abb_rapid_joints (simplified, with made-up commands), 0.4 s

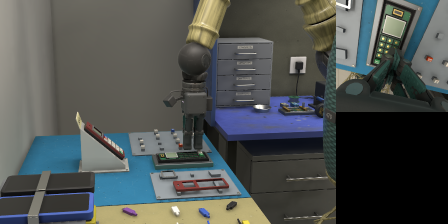R joints 152 0 21 128 -23 -27 37, 553 -69 46, 1 0 -100, 3 -100 0, 0. Torso joints 524. Camera 754 1124 440, -11 -96 -25, -99 11 0
MoveAbsJ [151.6,0.3,20.7,127.8,-22.8,-27.0,37.0], v10, fine, tool0;
g_MoveTo 0.0;
Set_torso [524.2];

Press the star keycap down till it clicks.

MoveAbsJ [150.9,-0.2,20.3,128.0,-23.0,-25.9,37.1], v20, fine, tool0;
g_MoveTo 0.3;
